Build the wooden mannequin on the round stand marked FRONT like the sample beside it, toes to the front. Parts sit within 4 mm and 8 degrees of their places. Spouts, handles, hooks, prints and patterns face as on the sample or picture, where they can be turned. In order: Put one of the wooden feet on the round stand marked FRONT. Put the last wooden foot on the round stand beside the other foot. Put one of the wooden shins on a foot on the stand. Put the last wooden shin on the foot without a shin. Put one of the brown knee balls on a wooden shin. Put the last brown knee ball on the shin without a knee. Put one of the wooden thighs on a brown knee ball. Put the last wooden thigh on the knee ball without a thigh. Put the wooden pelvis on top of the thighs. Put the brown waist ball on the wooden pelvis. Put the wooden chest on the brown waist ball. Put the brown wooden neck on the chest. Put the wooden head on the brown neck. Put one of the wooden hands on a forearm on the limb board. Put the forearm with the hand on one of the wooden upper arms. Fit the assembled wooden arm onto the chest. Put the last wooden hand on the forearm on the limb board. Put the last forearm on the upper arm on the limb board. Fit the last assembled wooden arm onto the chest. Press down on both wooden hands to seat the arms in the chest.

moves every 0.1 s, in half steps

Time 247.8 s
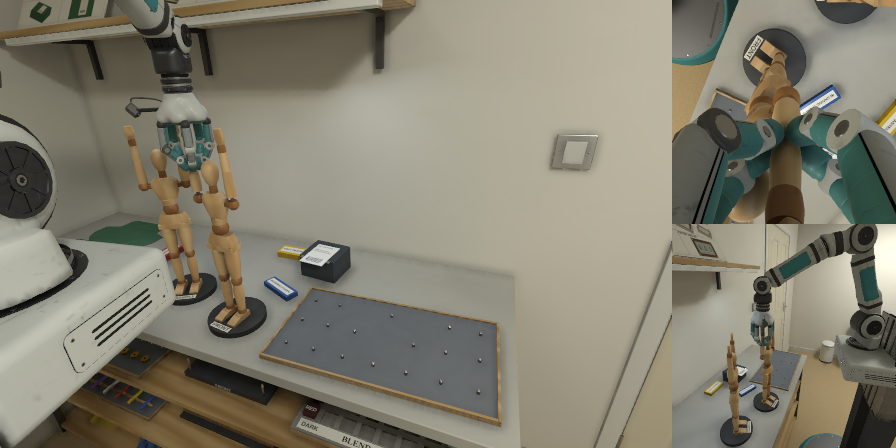C524 R421548444499600499575502567013t500486646i515496646m509513646r492511646l488496647e419437354

R503502497t501508496i483504490r510488491l515506491
hold
hold
hold
R501498496
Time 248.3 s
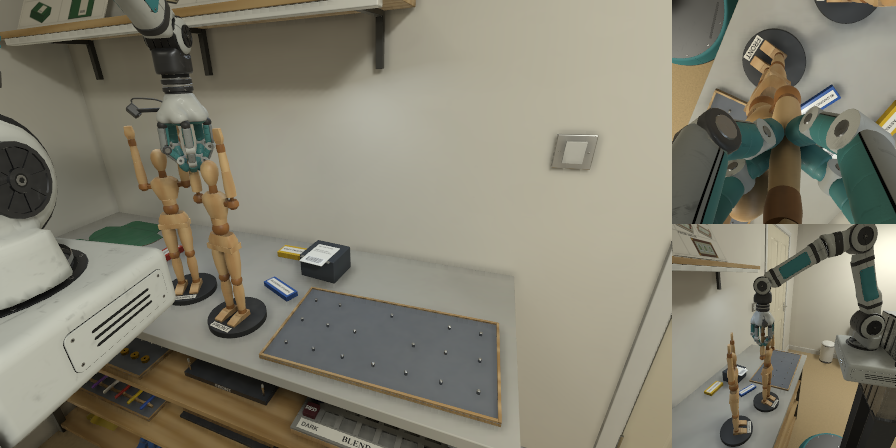C524 R421548444498600499575502567013t500486646i515495646m509512646r492511646l488496647e419438354

hold
hold
R503496497
hold
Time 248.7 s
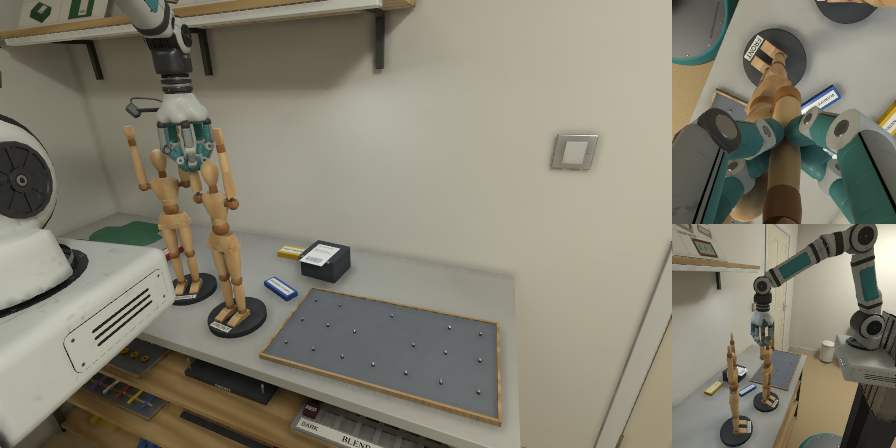C524 R422548443499600498575502567013t500486646i515495646m509512646r492511646l488496647e419437354

R501498498
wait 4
Rt501508495r510489491l516505490
hold
hold
Rt500504498i491502496m495494497r505494496l508503496
Rt500500501i499500500m499500500r500500501l500501500
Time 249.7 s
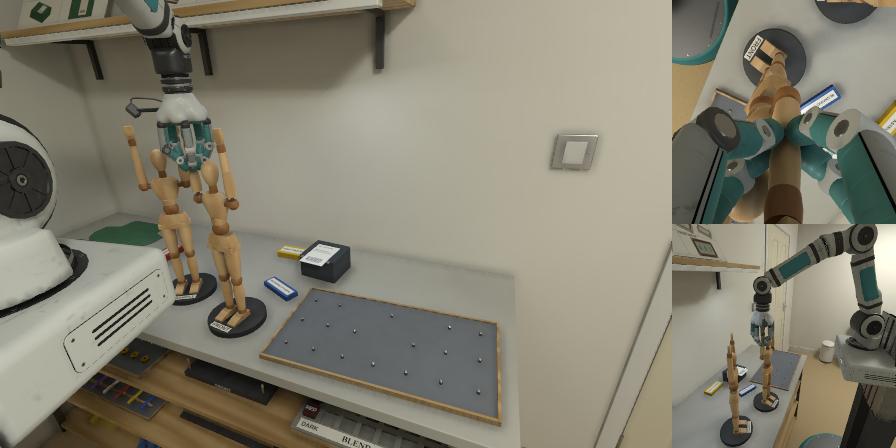C524 R421548444499600498575502567013t500486646i515495646m509513646r492511646l488496647e419438354

Ri501500500m500501500r500501500l499500500
R501500496t500499500r500501500
Rt500499499i500500499m500501499r500501499l499500499
Rt500498499i501499499m501501499r499501499
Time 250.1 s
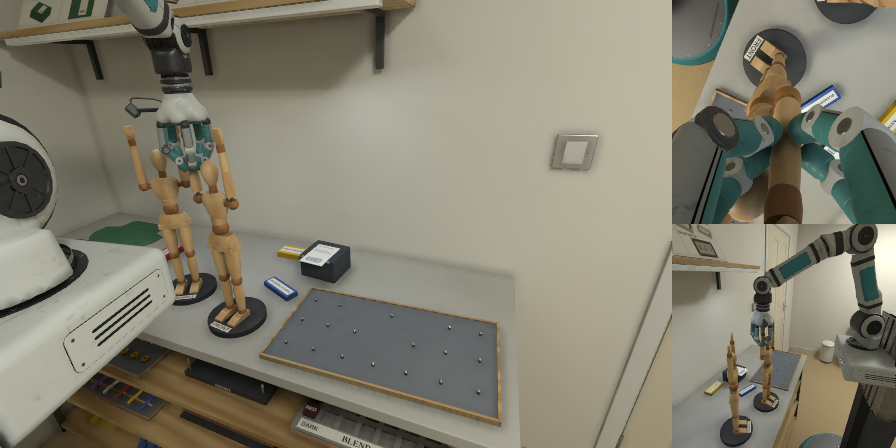C524 R421548443499600499575502567017t500484646i517495647m510514646r491513647l486495647e419437354

Rt500495499i504498499m503504499r497504499l495498499
Rt500491500i509497500m506508500r494509500l490497500
Rt500489500i511496500m507509501r493510500l488496500
Rt500492501i507498501m505506501
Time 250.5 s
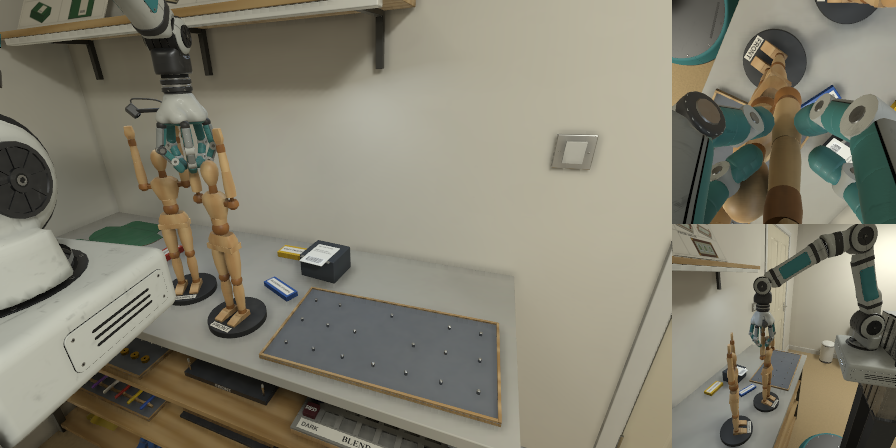C524 R421548443499600498575502567036t500474646i525492646m516522646r485520646l477493647e419438354

Rm502502501l495498500
hold
R503492497
R503482497
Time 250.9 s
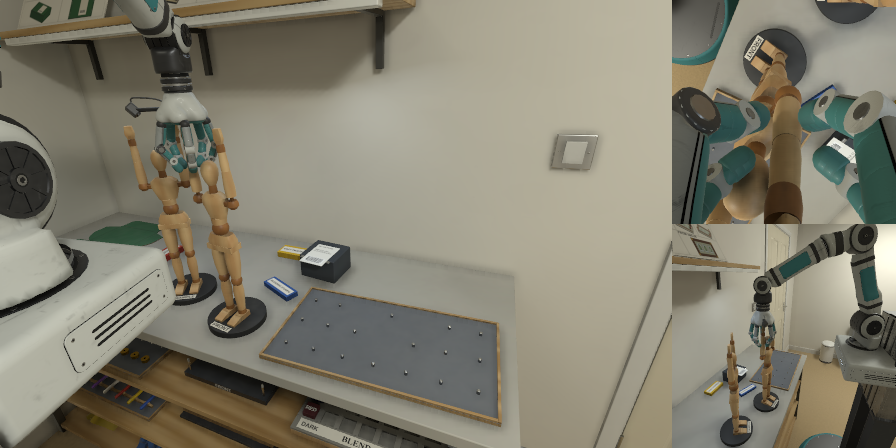C524 R421548443499600498575502567041t500472647i527491647m517523647r483523646l473491647e419437354

R501466498
R501450498
R501434498
R501424496
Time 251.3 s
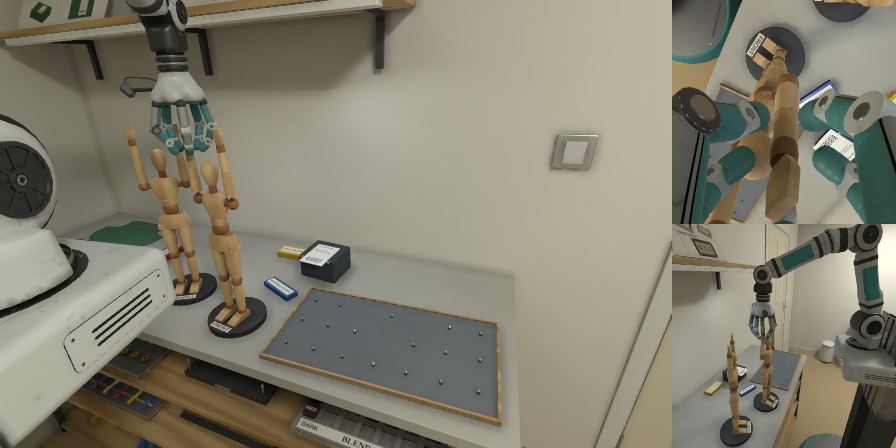C524 R421538443499600499575502567041t500472647i527491647m517522647r483523646l473491647e419436350

R501424498
R501434498
R503454497
R503476497
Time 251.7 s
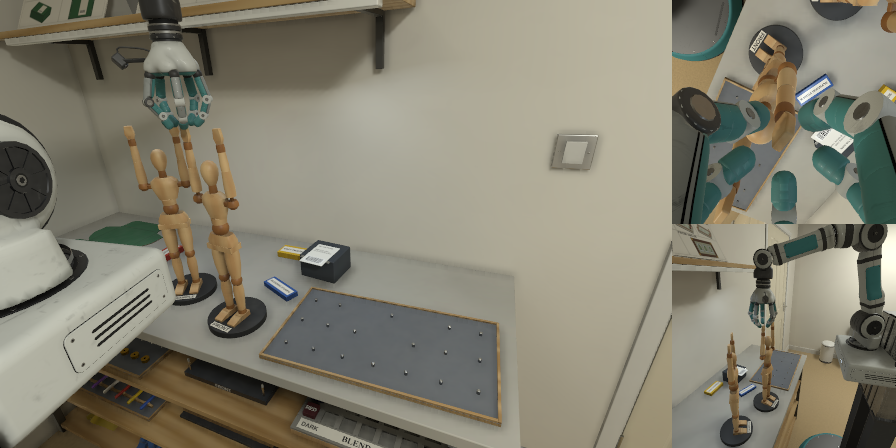C524 R421525443499600499575502567041t500472647i527491647m517522647r483523646l473491647e419435346

hold
hold
hold
R491492482t500497500i503499500m502503500r498502501l497499500
R481486468503496497500t500493500i506498500m504506500r496505501l493498500
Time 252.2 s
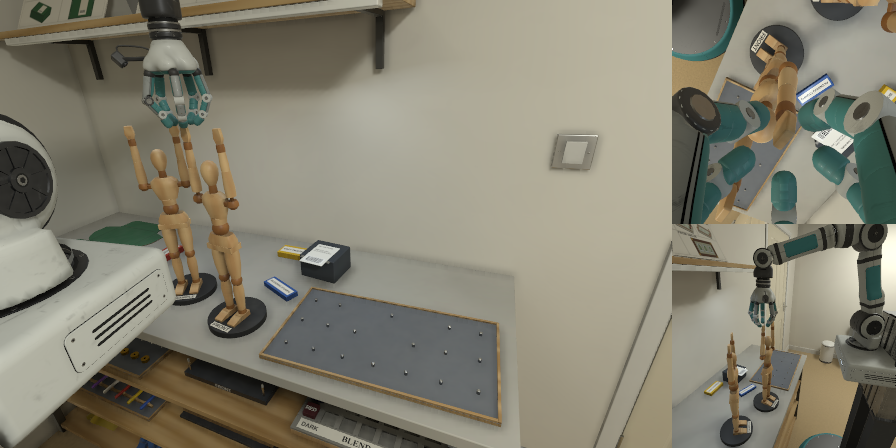C524 R421524443499600498575502567041t500471647i527491647m517523647r483523646l473491647e419435345

R478484467510486491500t500490500i509497500m506508500r494508500l490497500
R482486474515478487500t500489500i511496500m507509500r494509500l489497500
R486490479517474485500t500489500i512496500m507510500r493510500l489496500
R488492480519474484500t500489500i512496500m507510500r493510500l489496500
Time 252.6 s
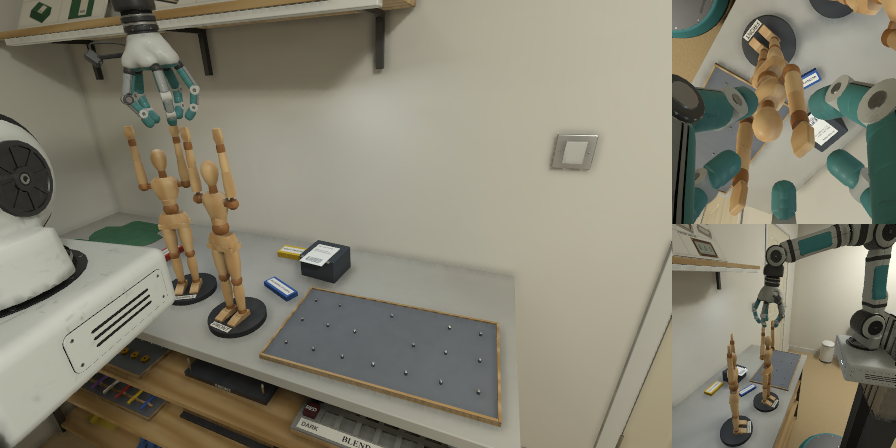C524 R416521437507599508564489576065t500459647i538488647m524532647r476532647l462488647e418433334

R488490480519474484500t500489500i511496500m507510500r493510500l489496500
R488488478519474486500
R485488475514480492500r497504500
R484486471507490496500
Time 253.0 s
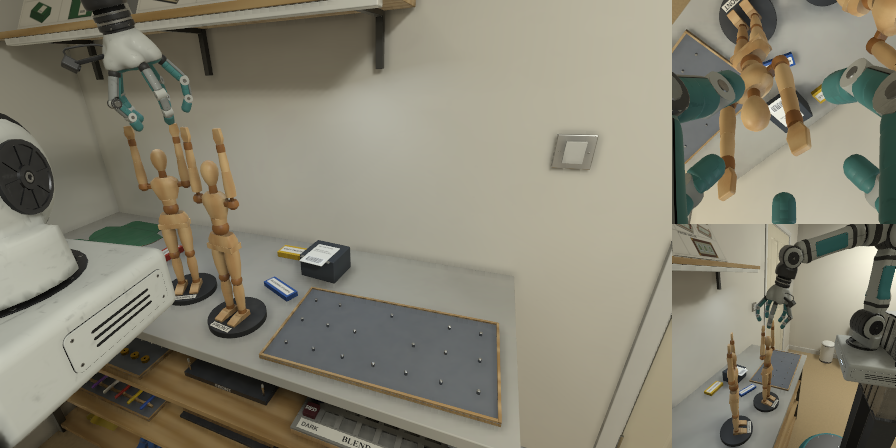C524 R413519434513596523548474584087t500448647i548484647m530541647r470542647l452484647e418432322

R491490482
R498496492
R502500499500500500500
hold
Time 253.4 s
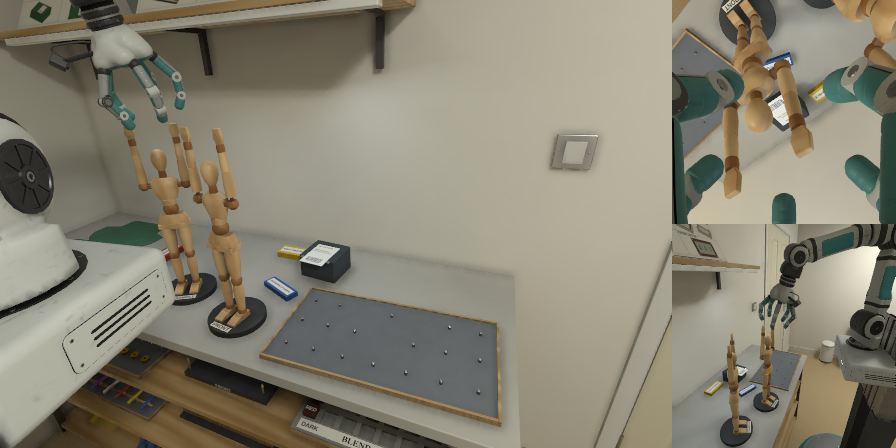C524 R412518431514596524547472584088t500448647i549484647m531542647r470542647l451484647e419432319

R506498500t500502500i498501500m499499500r501498500l502501500
R524496506t500504499i495502499m497496499r503496499l504502499
R546492514t500511498i486505497m491488497r509488497l514505497
R564490522t500502500i498501500m499498500r501498500l502501500
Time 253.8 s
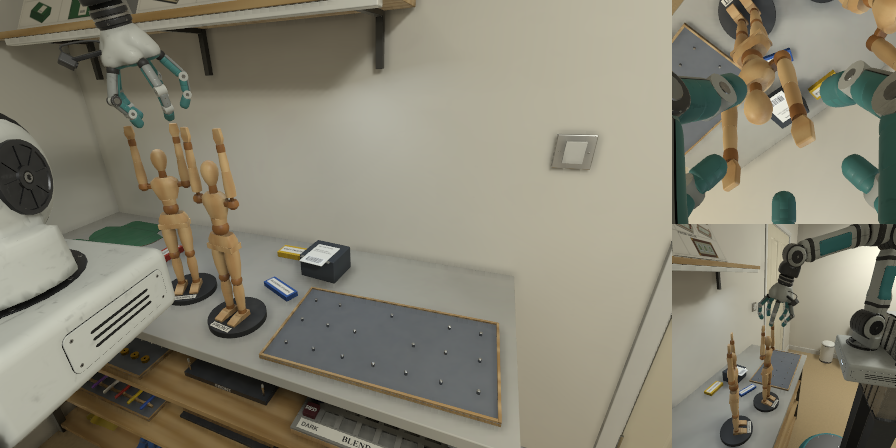C524 R415518433514596524547472584082t500451646i546485646m529540646r471540646l454485646e418432320

R572490528t500498501i503499501m501502501r499502501l498499501
R565490523t500495501
R548492516
R524496506
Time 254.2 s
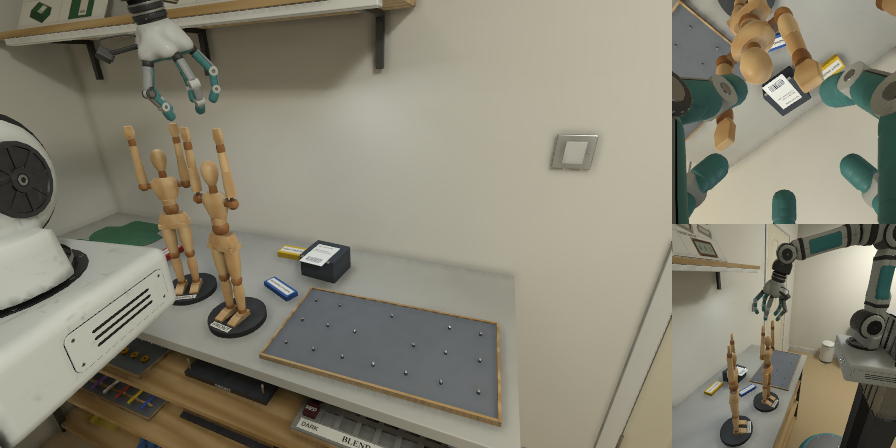C524 R429516438513596524547473584081t500451647i546485647m528539647r472539647l454485647e418432324

hold
Rl499500500
R501498498
R504502499
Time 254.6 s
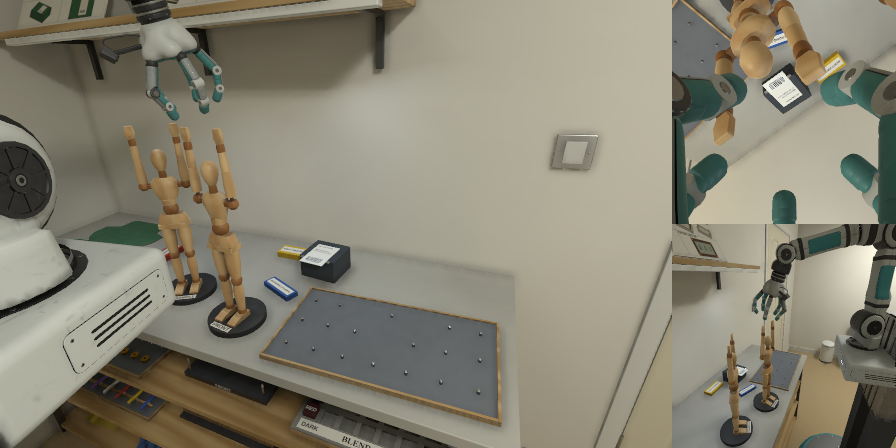C524 R430516439514596524547472584082t500451647i547485647m529540647r472540647l454485647e418432325

R514518504500498500500
R524534510
R522534511
R511526503
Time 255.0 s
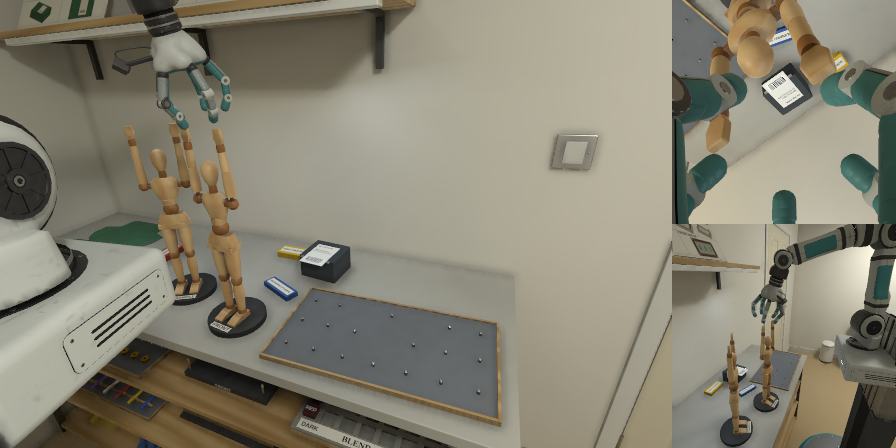C524 R433521441514596524546473584082t500451647i547485647m529540647r472540647l453485647e418432328

R504514499
R501508496
hold
Ri501499500
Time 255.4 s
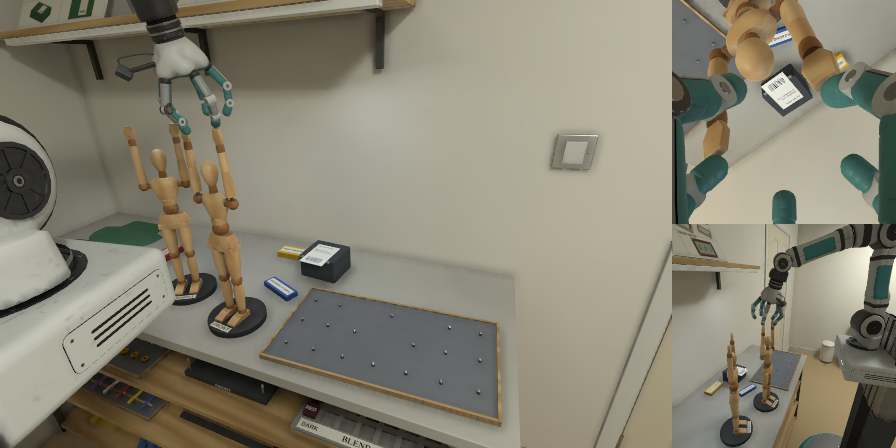C524 R433523441514596524546472584082t500451647i546486647m529540647r472540647l454486646e418432329

Rl499499500
Rl499498500
Rt500499500i503498500m501501500r499501500l497498500
R506502498t500495500i507496500m503504500r497504500l493496500
R508502500i508496500l492496501
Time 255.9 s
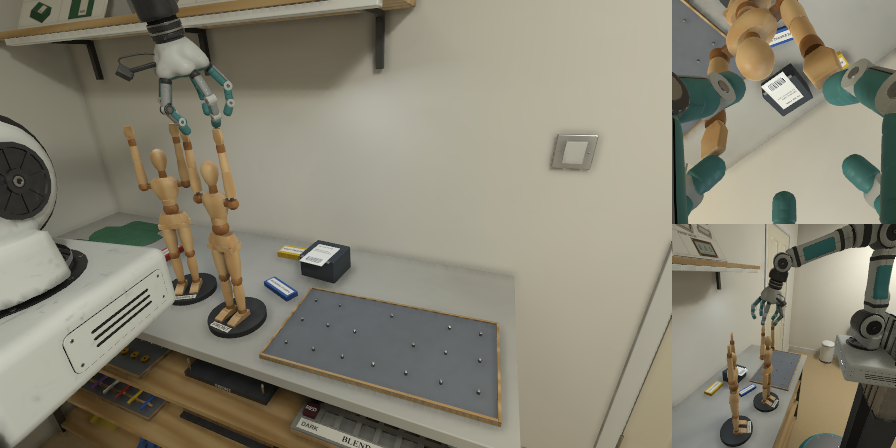C524 R433523441514596524546472584086t500448647i549484646m530541647r470541647l451484646e418432329

R510504499500502500500i507496501l493496501
R508504498i505497501l495497501
Rr499501500
hold
